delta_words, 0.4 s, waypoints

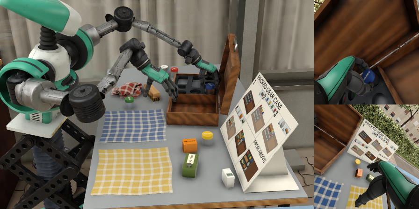R -7 658 1346, 0 100 0, 98 0 -20, 96, tips 15 -12 123, 21 106 124, 4 106 125, -13 107 122, -28 104 102. L 234 791 1711, 10 100 -1, -99 10 13, 37, tips 15 -20 124, 23 -72 125, 6 -72 125, -10 -43 56, -22 -42 51. Base. Camera 1702, -1 46 89, 100 3 0

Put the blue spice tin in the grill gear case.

R right 0 L left 1 down 7 away 1 close 14t501483497i499508499m500508498r500500500l500500500 B500500500
